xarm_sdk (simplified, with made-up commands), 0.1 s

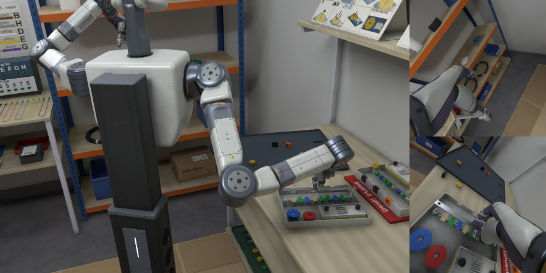R 99 -563 74, 0 -1 -100, 97 24 0, 7, tips 15 37 124, 23 59 125, 6 59 125, -10 43 56, -22 42 51. L 551 297 464, 0 0 -100, -100 0 0, 96, tips 15 12 123, 21 -106 124, 4 -106 125, -13 -107 122, -28 -104 102. Base. Camera -1025 -497 814, 86 25 -44, 25 -97 -6
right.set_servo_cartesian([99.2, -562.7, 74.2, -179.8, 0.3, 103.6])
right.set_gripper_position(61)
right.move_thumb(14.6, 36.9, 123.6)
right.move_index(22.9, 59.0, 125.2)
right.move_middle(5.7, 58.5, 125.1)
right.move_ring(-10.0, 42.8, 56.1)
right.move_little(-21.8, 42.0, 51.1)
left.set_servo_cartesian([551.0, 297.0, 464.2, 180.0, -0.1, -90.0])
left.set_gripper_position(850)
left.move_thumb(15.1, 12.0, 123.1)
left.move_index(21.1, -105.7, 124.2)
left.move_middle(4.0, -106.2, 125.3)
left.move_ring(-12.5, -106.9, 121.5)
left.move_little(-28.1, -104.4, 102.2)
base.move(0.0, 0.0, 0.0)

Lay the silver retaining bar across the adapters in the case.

right.set_servo_cartesian([99.3, -562.7, 64.8, -179.5, -0.1, 104.2])
right.set_gripper_position(0)
right.move_thumb(15.9, 53.3, 117.6)
right.move_index(21.6, 50.2, 122.1)
right.move_middle(5.4, 50.5, 121.4)
right.move_ring(-10.3, 42.2, 56.2)
right.move_little(-21.3, 41.6, 51.1)
left.set_servo_cartesian([551.4, 296.8, 464.1, 179.9, 0.0, -90.0])
base.move(0.0, -0.1, 0.0)
